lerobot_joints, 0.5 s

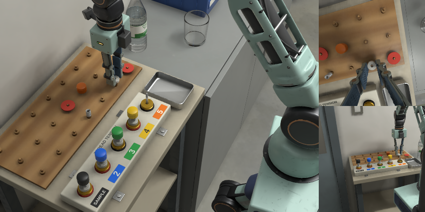R joints 7 32 -8 95 5 53 -9, 539 -114 49, 0 -1 -100, -13 -99 0, 24. Torso joints 309. Camera 115 690 961, 22 -62 -76, -94 -35 1
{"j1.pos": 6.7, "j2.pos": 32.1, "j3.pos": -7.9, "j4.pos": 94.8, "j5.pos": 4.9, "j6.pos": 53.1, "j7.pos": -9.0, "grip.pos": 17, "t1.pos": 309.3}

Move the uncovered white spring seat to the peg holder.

{"j1.pos": 6.7, "j2.pos": 33.1, "j3.pos": -7.7, "j4.pos": 95.3, "j5.pos": 5.0, "j6.pos": 51.7, "j7.pos": -9.0, "grip.pos": 13, "t1.pos": 309.3}
